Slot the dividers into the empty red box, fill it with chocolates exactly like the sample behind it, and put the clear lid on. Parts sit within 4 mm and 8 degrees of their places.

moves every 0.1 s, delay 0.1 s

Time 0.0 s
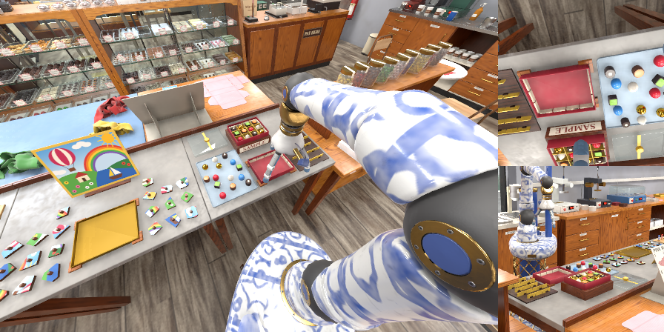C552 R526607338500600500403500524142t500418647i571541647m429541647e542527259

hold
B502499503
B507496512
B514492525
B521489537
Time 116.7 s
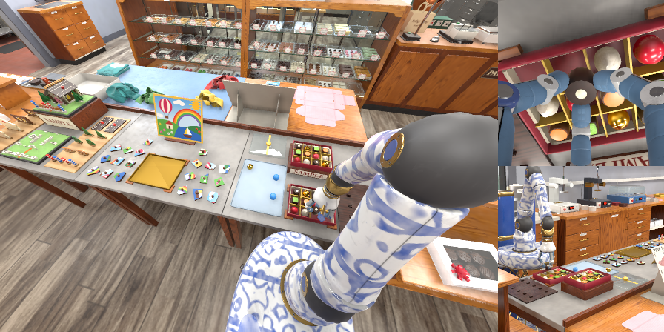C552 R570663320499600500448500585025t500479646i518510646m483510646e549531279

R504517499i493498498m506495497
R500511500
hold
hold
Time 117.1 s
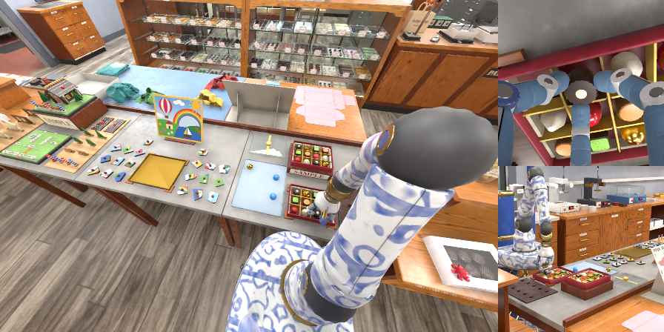C552 R572669320499600500448500585025t500480646i518511646m482510646e552534286

hold
R500501500t500504498i495497498m505496498
Rt500501499i498499499m502499499
Rt500499500i501500500m499500500
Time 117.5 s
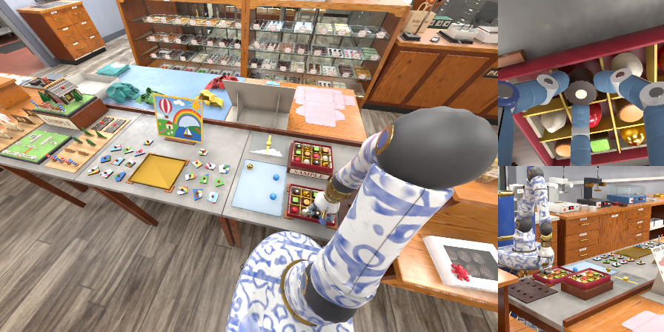C552 R572669320499600500448500585025t500479646i518511646m482510647e552534286

Rt500499500i501501500m499501500
R500498500t500498500i502501500m499501500
R500494501t500498500i502501500m498501500
R496486504t500495500i505503500m495503500
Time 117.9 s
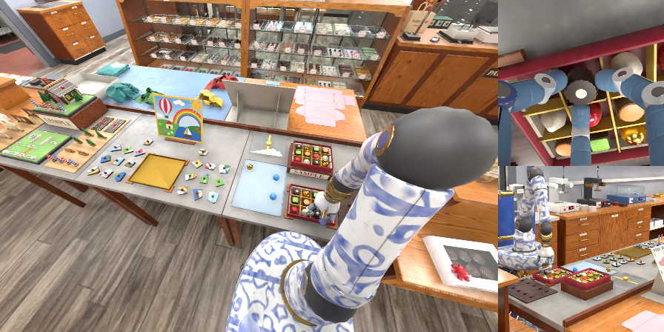C552 R572668320499600500448500585029t500477646i520512647m481511647e552534286

R490481509t500494500i505503500m495503500
R478484519m496503500
R468490529
R463496534
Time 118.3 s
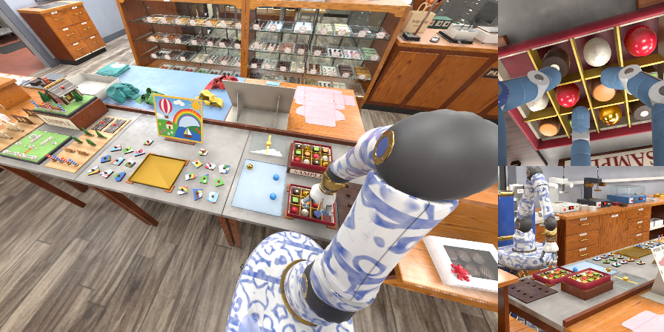C552 R565662326500600500448500585041t500471646i525514647m476514647e548532282

R462499536500500500500
R461500536e481509519
R461500536
R461500535
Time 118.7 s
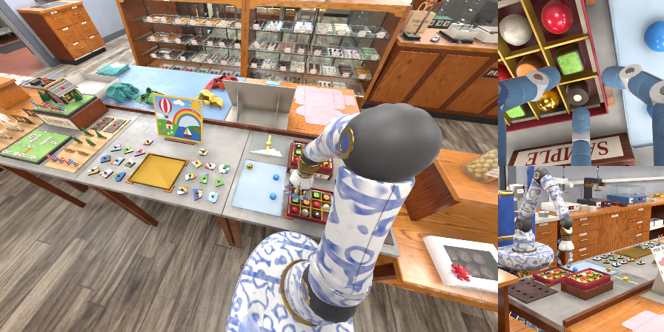C552 R548661342500600499448501585042t500471646i525515647m475515647e541535289

R462500535
R461500536
R461500536
R461500536
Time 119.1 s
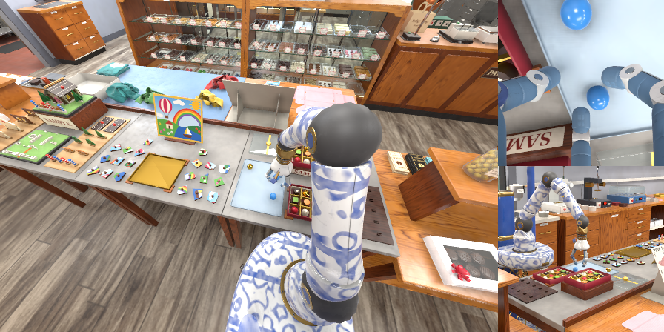C552 R531661358500600499448501585042t500471646i525515647m475515647e533540298

R461500535
R462500535
R462500535
R464503533
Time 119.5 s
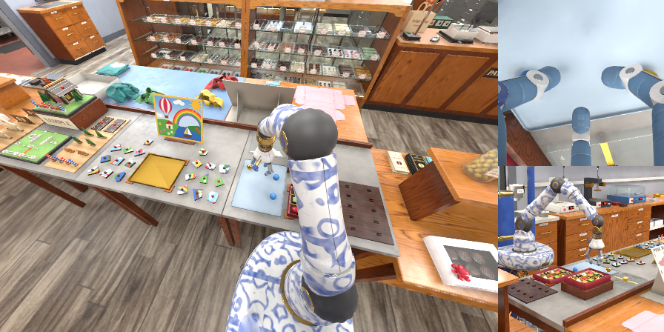C552 R513661373500600499448501585042t500471646i525515647m475515647e525549307

R468506530
R478512522
R486516513
R494511506
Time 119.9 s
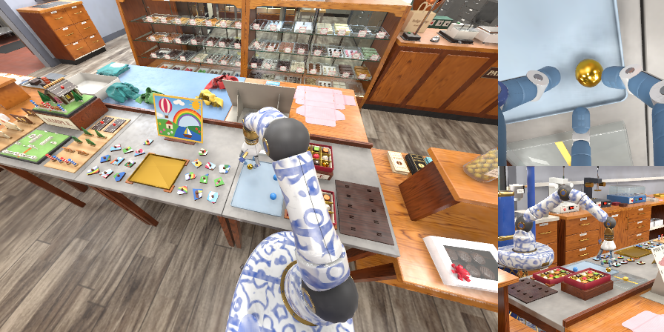C552 R501665384500600499448501585042t500471646i525515647m475515647e519560316

hold
hold
R500499500
R500502500t500502500i498498500m503498500
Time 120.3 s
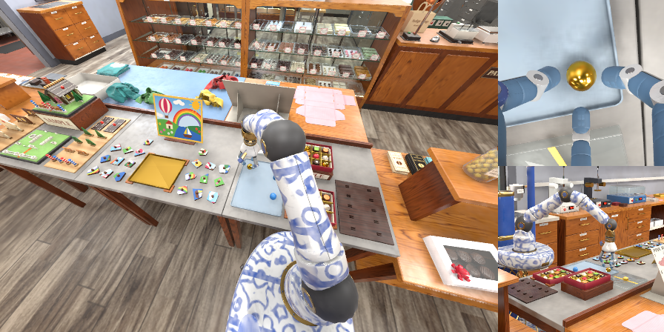C552 R500667385500600499447500585042t500471646i525515647m475515647e518562317

R500511500t500508500i496497500m505497500
R501518500t500507500i496497500
R500515500i495497500m505497500
R500508499t500504500i495498500m505497500
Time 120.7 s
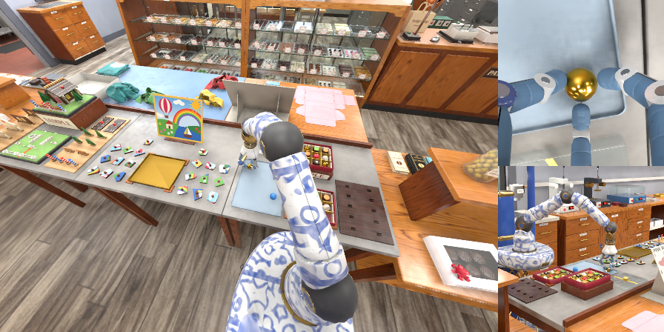C552 R500672385500600499448500585031t500478646i521512647m479512647e518564319

R500503499t500501500i498499499m502499499
Rt500504498i495497497m505497497
Rt500505497i494496496m507496496
R500500500i494496497
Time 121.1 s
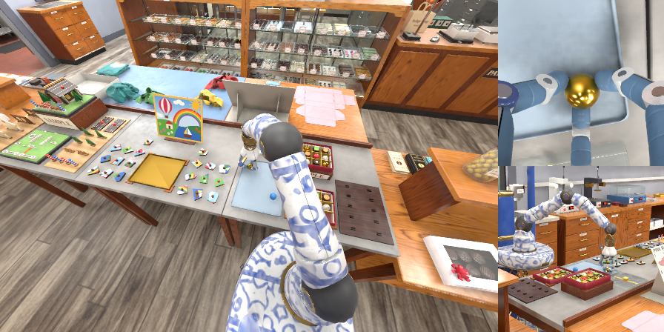C552 R500674385500600500448500585027t500479646i519511646m481511646e517565319

Rt500504499i495497498m506497498
R500498500t500504499
R501488500m505497498
R503478498e499488491
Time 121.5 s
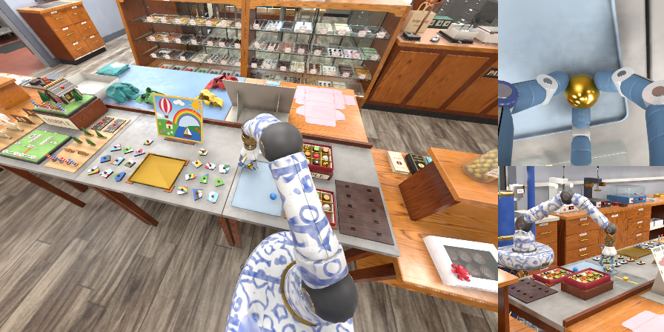C552 R500673385500600499447500585026t500479646i519511646m482511646e517565319

R513474489e504478485
R525476479e513471480
R535484472e518471479
R539494468
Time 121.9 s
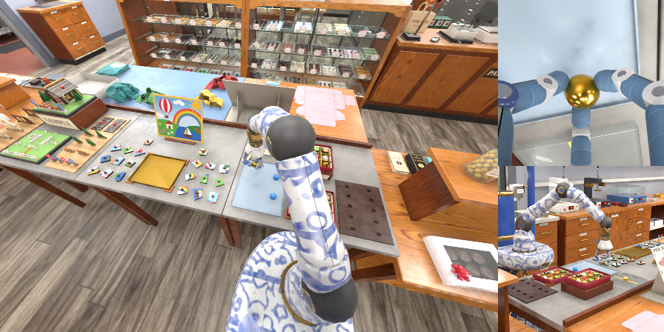C552 R508663379499600500447499585026t500479646i519511646m482511646e520556313

R539499467
R540499467
R541499467
R541500467
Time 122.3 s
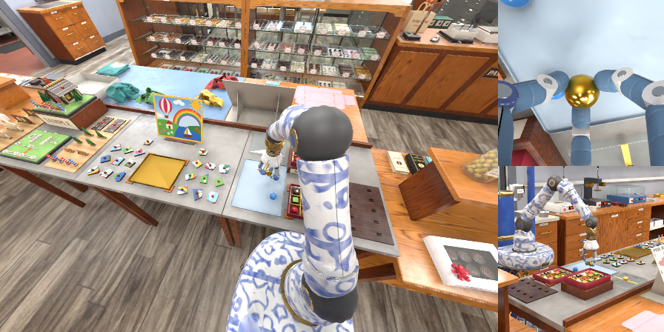C552 R525662365499600500448499585026t500479646i519511646m482510646e529546304

R540500467
R540500467
R540500467
R540500467
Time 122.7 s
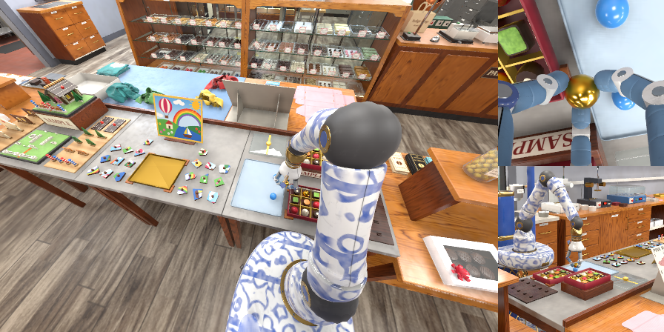C552 R543662350499600500448499585026t500479646i519511646m482510646e538539296

R539499467
R540499467
R540500468
R540500468
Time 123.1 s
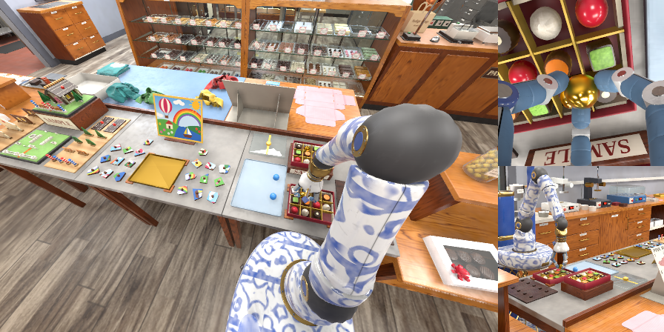C552 R561662336499600500448499585026t500479646i519511646m482510646e545535288

R538500469
R535501470
R531505474
R525509480
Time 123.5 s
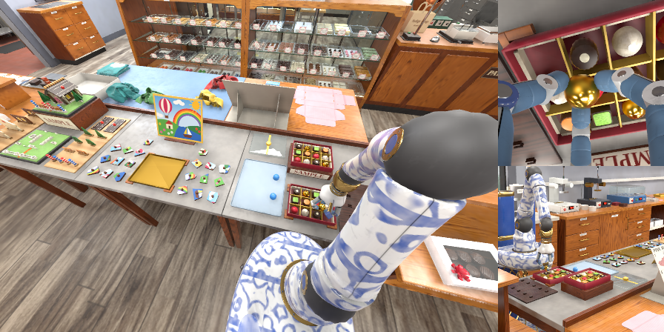C552 R578662322499600500448499585026t500479646i519511646m482510646e552533282

R515514488
R507516495
R503510498
hold
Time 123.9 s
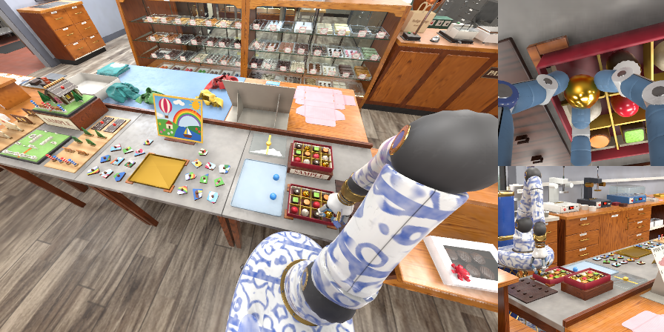C552 R584668317499600500448500585026t500479646i519511646m482510646e557534285

hold
hold
R500501501i497497499m504498498
R500502501t500501500i499499500m501499500
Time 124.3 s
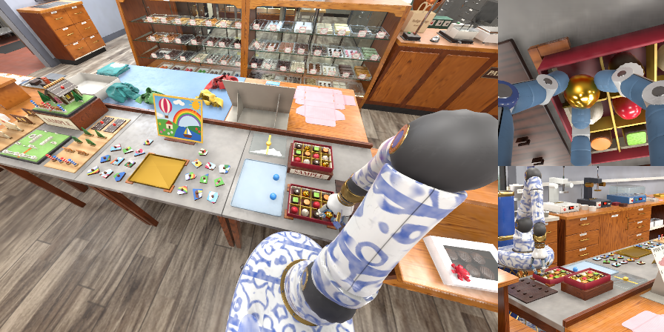C552 R584668317500600500448500585026t500479646i519511646m482510646e557535285

Rt500499500i500501500m499500500
R500499500t500499500i501501500m499501500
R500497500t500498500i502501500m498501500
R500494500t500497500i502501500m498501500
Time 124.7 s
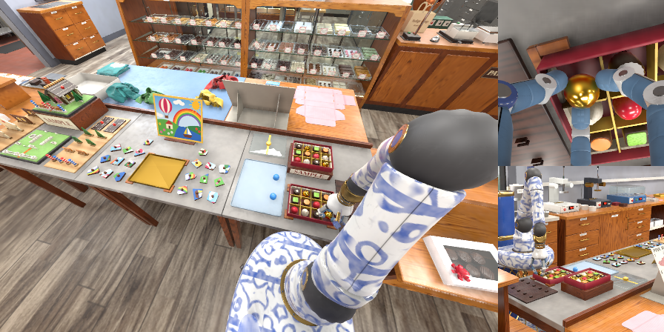C552 R584668317500600500448500585030t500478646i520512646m480511646e557535286

R500484500t500494500i505503500m495503500
R499474501t500492500i506504500m493504500
R492466507i505503500
R483463514t500496500
